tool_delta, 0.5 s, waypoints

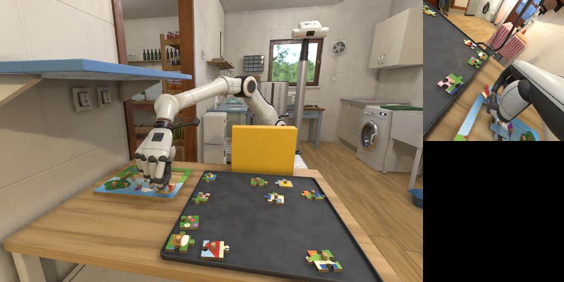R -161 326 629, -1 100 -5, -11 -5 -99, 0, tips 24 52 154, 26 79 156, 9 64 89, -15 61 80, -31 59 72. Base. Camera 377, 0 26 97, 100 1 0

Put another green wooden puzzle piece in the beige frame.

R439413501500503456500t501507498i501493497m500499500r500500500l501500500 B500500500
